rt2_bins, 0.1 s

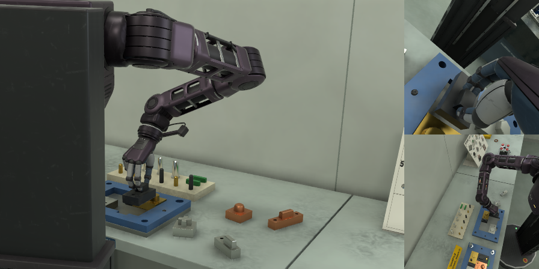R 304 -97 910, 0 -1 -100, -92 39 0, 23, tips 13 21 104, 21 57 105, 5 57 105, -9 35 47, -18 35 43. Base. Camera -949 -392 1371, 96 11 -25, 13 -99 3

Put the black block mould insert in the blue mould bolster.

0 128 128 126 128 129 129 229 128 128 128 128 128 128 128 128 128 128 128 128 128 128 128 128 128 128
